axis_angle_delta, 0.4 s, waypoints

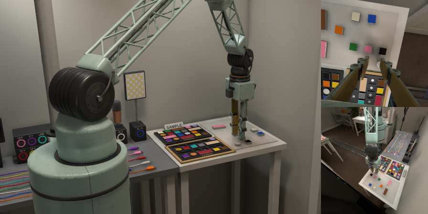R 785 382 61, -1 0 -100, -1 -100 0, 40. Base. Camera -182 -1168 795, 34 88 -32, 93 -37 -4

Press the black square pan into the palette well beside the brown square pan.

position: 3.5 -2.6 -0.8; rotation: -0.31 -0.95 -0.04 0.7
base: 0.0 0.0 0.0
